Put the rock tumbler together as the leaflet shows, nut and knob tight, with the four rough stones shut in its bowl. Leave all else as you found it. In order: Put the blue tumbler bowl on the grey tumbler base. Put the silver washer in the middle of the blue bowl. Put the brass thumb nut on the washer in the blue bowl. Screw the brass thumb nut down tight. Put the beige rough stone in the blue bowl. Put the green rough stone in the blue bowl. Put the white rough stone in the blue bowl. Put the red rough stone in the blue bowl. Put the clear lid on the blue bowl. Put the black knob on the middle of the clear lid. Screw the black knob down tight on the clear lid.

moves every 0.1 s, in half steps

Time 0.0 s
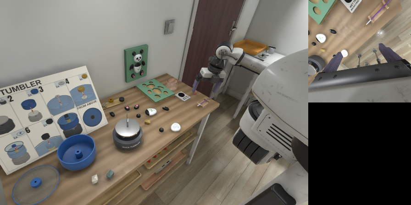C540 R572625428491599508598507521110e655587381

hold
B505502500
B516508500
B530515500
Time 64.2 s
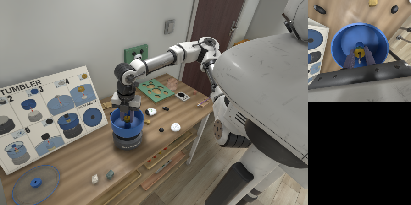C540 R479638380500600500598500481028e558567422

R498516501500608500500
R498514501500574500500e500488496
R498514501498536501500
hold
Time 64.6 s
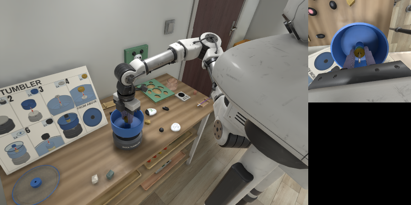C540 R479638380500600501578500437028e558563421

hold
R498508501500504500500
R498504501500500500516
R498502501
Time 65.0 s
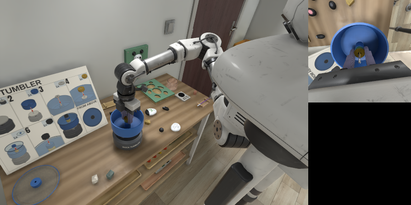C540 R479638380500600500578500437028e559563421

hold
hold
hold
hold
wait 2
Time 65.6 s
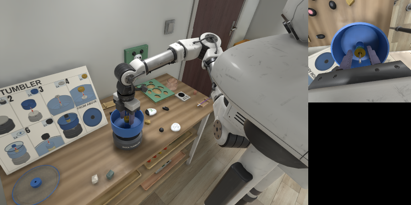C540 R479638380500600500577500437044e559563421

R500476500502486499500e500502500
R503448501505470496504e498512505
R506418508508452494500e501502502
R515410518511442495500e511484495
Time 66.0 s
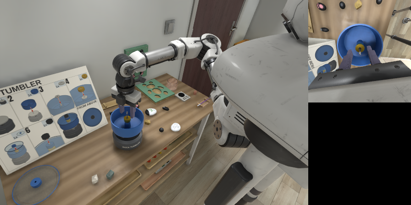C540 R480627381502600504590500457044e559564421

R535428543514436496500e545484497
R557462567515434495500e572502504
R568502581514434496500e591528511
R567530579514436498500e600542512
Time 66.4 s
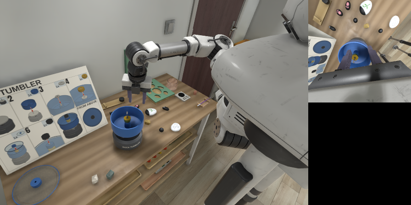C540 R491621394500599514600500500048e571564422

R562554573513436500500
R554572566514436502500
R543586555515434504500
R532596542513436505500
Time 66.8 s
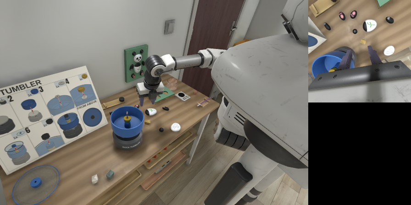C540 R500636406489597522590500544048e591577423

R519602527511440506500
R509602516510448507500
R503586507506468504500
R501564502
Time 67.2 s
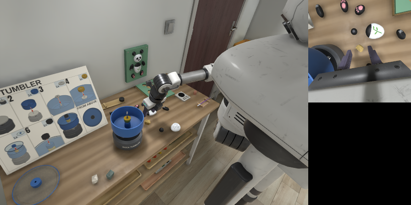C540 R502654409479595522573500568048e601589421

R499534498502498499500
hold
R500500500
hold
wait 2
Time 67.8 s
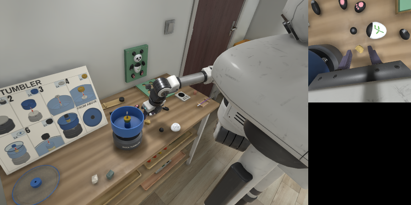C540 R502657409480595523573499568048e601591422

hold
R498506501500480500496
R498514501498458501500
R497520499498434501500
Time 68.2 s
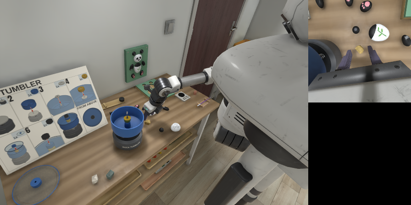C540 R502659409476595518559500581048e603592421

R497524497500424500500
R498528496501430502500
R499532498501448502500
R500540500500472500500
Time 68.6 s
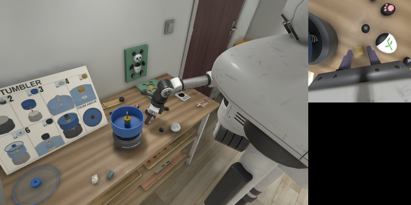C540 R501664409470595506520500598044e608595419

R500544500500490500460
R500530500500498500460
R500512500500500500470
hold
hold
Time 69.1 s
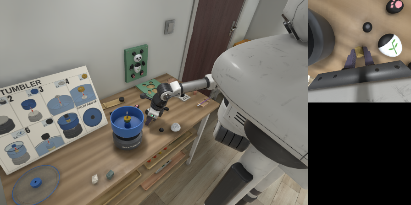C540 R501669408470595506518500598024e608597419

hold
R500478500499500498500
R500448500498498496500
R498414496499494492500
R499396492499492487500
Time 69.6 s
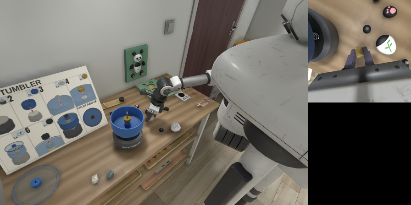C540 R501660408472596505516500599023e607592419

R495388485498490486500
R492388477497488484500
R487392466497488484500
R482398455497488484500
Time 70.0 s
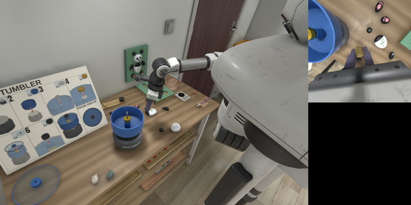C540 R500641405481598502509500600023e600577420

R473412440500488485500
R466428425500488485500
R458460412499488483500e397462510
R458496412499488483500e386504519
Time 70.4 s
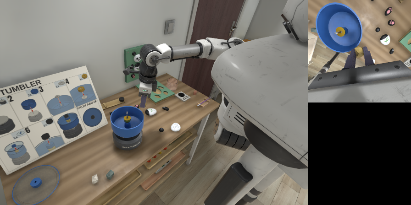C540 R494623390493600500500500600024e583565421

R468538433499490487500e403530520
R483566462500494491500e439536517
R493578485
R498580495500498500500
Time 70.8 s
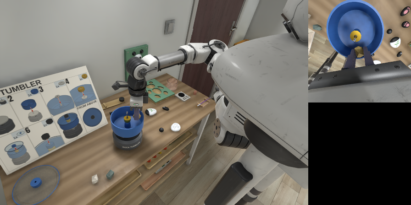C540 R490632381501600500495500600024e568571424

R500572500
R501558502500500500510
R501534502500500500509
R500512500
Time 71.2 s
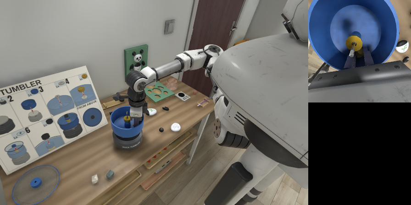C540 R489645380500600500495500600024e567576425

hold
hold
hold
hold
hold
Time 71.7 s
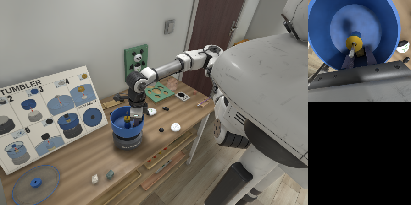C540 R490646380500600500495500600033e568577426

R500474500
R500448500
R504420494501500502500
R509410481500500504516
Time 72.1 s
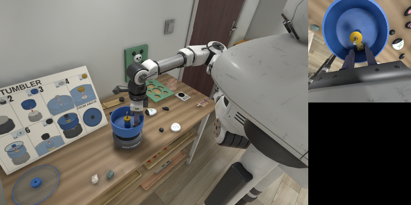C540 R490637380500600500495500600033e569572424

R514422450500500509500
R517450417499500512500
R507480396499500512500
R494502391499500512500e433502497
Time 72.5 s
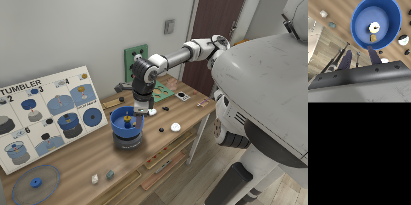C540 R492626363492600500495499600049e568565422

R478520394499500512500e403522500
R463532400498500514500e396518493
R448542409498500514500e392502479
R439550420499500513500e393500472
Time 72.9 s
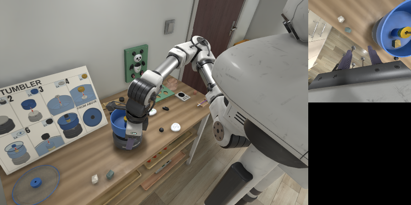C540 R485632344483598499495500600049e548567420

R433562434499500513500e396512470
R430570446499500513500
R434580462498500514500
R442586474499500513500
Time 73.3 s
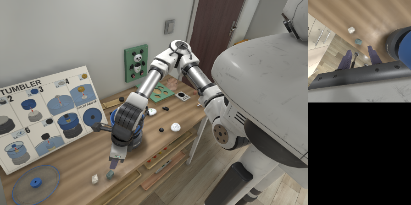C540 R472647334474597499495500600049e529571414

R459578488499500512500
R474560496500500509500
R487534501
hold
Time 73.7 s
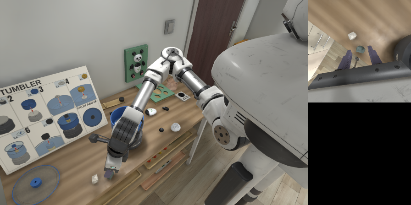C540 R467657332469595499495500600049e522578413

hold
R501500502
hold
hold
hold
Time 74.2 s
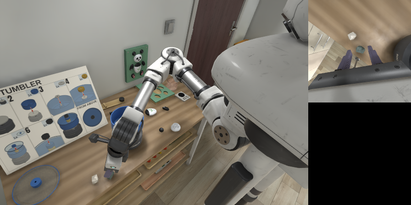C540 R467657332469595499495500600049e522578413

R500504500501482502500
R502508499500464500500
R502514499500444500500
R504518498500432500500
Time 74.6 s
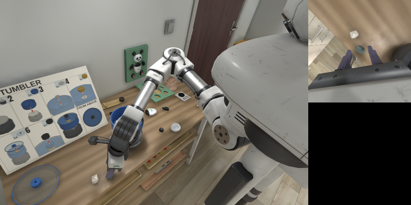C540 R467658332470595492474500597049e525579415

R504520498500424500500
R504520498500428500500
R502524499500444500500
R504530500500464500500
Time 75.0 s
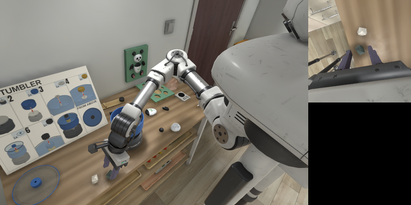C540 R468663332477595479433500574049e529582417

R503536501500482500500
R501538502500494500460
R500526500500498500460
R500510500500500500460
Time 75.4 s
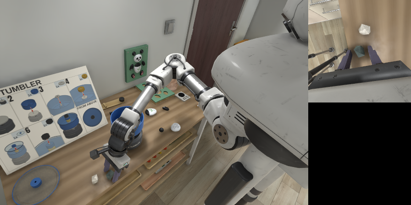C540 R468670332479595477427500568049e528586418

hold
R500500500500500500460
R500500500500500500470
hold
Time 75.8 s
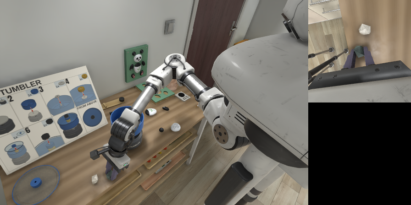C540 R468670332479595477427500568025e528586418

hold
hold
hold
R497472503
R492444510502496499500
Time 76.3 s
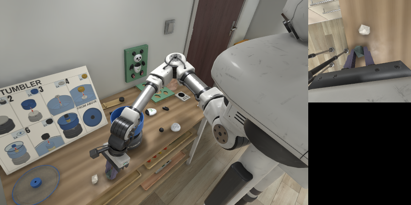C540 R468666332479595477427500568025e529586418

R481416531505490496500
R474406549506484495500
R473400563506480493500
R480400566508478494500
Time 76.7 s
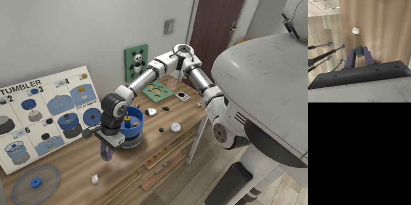C540 R463648342485597479420500559025e534576418

R486400570508478494500
R493402571508480494500
R498404573508480494500
R503404575510480493500
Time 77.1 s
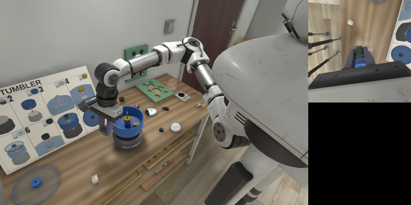C540 R462630355490598483413500549025e541569419

R511406578511480495500e533474500
R519410581509480496500e531504510
R531420587509480496500e537510514
R541434591511480495500
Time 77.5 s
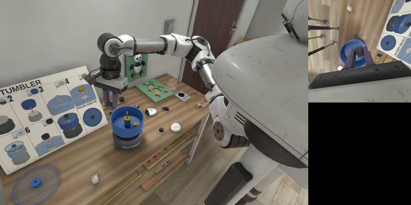C540 R466610374496599489406500534025e548567420

R556470589511480495500
R566510582512480497500
R559560563510480498500e567522516
R544594539510480498500e550526513
